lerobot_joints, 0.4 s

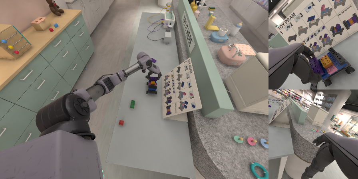R joints -33 81 136 31 -29 52, 411 -302 191, 11 24 -96, 94 30 18, 96, tips 15 -12 123, 26 105 124, 5 106 125, -16 106 122, -40 102 103. L joints 19 44 83 61 -72 -32, 541 508 109, 1 1 -100, -90 44 0, 57, tips 15 -10 124, 24 -83 125, 5 -83 125, -12 -43 55, -28 -40 51. Torso joints 520. Base. Head 68 57. Camera 186 65 770, 20 50 -84, 93 -37 0
{"right_j1.pos": -33.1, "right_j2.pos": 81.3, "right_j3.pos": 136.2, "right_j4.pos": 31.5, "right_j5.pos": -29.4, "right_j6.pos": 52.3, "right_grip.pos": 100, "right_thumb_x.pos": 15.0, "right_thumb_y.pos": -12.1, "right_thumb_z.pos": 123.1, "right_index_x.pos": 25.9, "right_index_y.pos": 105.4, "right_index_z.pos": 124.4, "right_middle_x.pos": 5.0, "right_middle_y.pos": 106.3, "right_middle_z.pos": 125.3, "right_ring_x.pos": -16.1, "right_ring_y.pos": 106.2, "right_ring_z.pos": 121.7, "right_little_x.pos": -39.7, "right_little_y.pos": 102.0, "right_little_z.pos": 103.2, "left_j1.pos": 19.4, "left_j2.pos": 43.7, "left_j3.pos": 83.2, "left_j4.pos": 61.1, "left_j5.pos": -72.3, "left_j6.pos": -31.9, "left_grip.pos": 60, "left_thumb_x.pos": 15.5, "left_thumb_y.pos": -10.4, "left_thumb_z.pos": 124.4, "left_index_x.pos": 23.8, "left_index_y.pos": -82.9, "left_index_z.pos": 125.5, "left_middle_x.pos": 5.0, "left_middle_y.pos": -82.9, "left_middle_z.pos": 125.3, "left_ring_x.pos": -11.8, "left_ring_y.pos": -43.1, "left_ring_z.pos": 55.3, "left_little_x.pos": -27.7, "left_little_y.pos": -39.8, "left_little_z.pos": 51.3, "t1.pos": 519.7, "forward.pos": 0.0, "left.pos": 0.0, "turn_left.pos": 0.0, "pan.pos": 68.2, "tilt.pos": 57.2}

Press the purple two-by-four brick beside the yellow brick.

{"right_j1.pos": -33.1, "right_j2.pos": 81.3, "right_j3.pos": 136.2, "right_j4.pos": 31.5, "right_j5.pos": -29.4, "right_j6.pos": 52.4, "right_grip.pos": 100, "right_thumb_x.pos": 15.0, "right_thumb_y.pos": -12.0, "right_thumb_z.pos": 123.1, "right_index_x.pos": 25.9, "right_index_y.pos": 105.4, "right_index_z.pos": 124.4, "right_middle_x.pos": 5.0, "right_middle_y.pos": 106.3, "right_middle_z.pos": 125.3, "right_ring_x.pos": -16.1, "right_ring_y.pos": 106.2, "right_ring_z.pos": 121.8, "right_little_x.pos": -39.7, "right_little_y.pos": 102.0, "right_little_z.pos": 103.2, "left_j1.pos": 18.2, "left_j2.pos": 43.9, "left_j3.pos": 84.3, "left_j4.pos": 62.3, "left_j5.pos": -72.2, "left_j6.pos": -31.9, "left_grip.pos": 45, "left_thumb_x.pos": 18.7, "left_thumb_y.pos": -43.3, "left_thumb_z.pos": 117.4, "left_index_x.pos": 22.8, "left_index_y.pos": -65.6, "left_index_z.pos": 123.5, "left_middle_x.pos": 5.0, "left_middle_y.pos": -65.8, "left_middle_z.pos": 121.3, "left_ring_x.pos": -11.7, "left_ring_y.pos": -43.2, "left_ring_z.pos": 55.2, "left_little_x.pos": -27.5, "left_little_y.pos": -39.9, "left_little_z.pos": 51.3, "t1.pos": 519.7, "forward.pos": 0.0, "left.pos": 0.0, "turn_left.pos": 0.0, "pan.pos": 68.1, "tilt.pos": 57.2}
